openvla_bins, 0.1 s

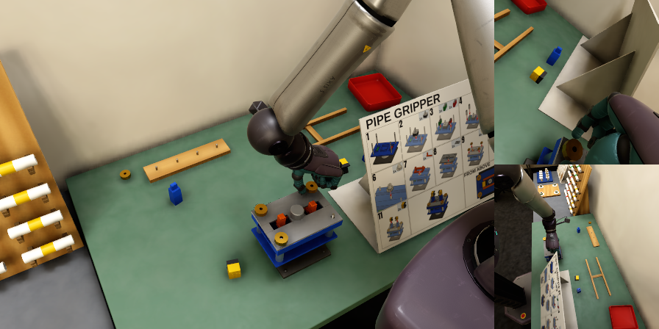R 134 43 890, 0 68 73, 91 -31 29, 16, tips 15 24 124, 16 69 125, 6 43 72, -10 41 64, -21 39 58. Camera 807, 0 -68 -73

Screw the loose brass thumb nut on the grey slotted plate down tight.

128 128 128 127 100 97 44 128 128 128 128 128 128 128 128 129 128 128 129 128 128 128
